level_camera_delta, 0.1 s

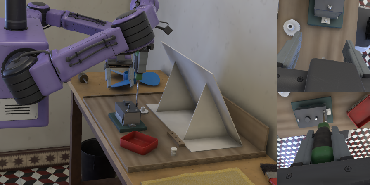R 32 428 1448, -1 100 0, 37 1 -93, 30. L -33 549 1612, 15 82 -56, -97 0 -26, 78. Base. Camera 1486, 2 34 94, 100 -7 0

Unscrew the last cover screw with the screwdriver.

R500499499499570500470 L500500500 B500500500
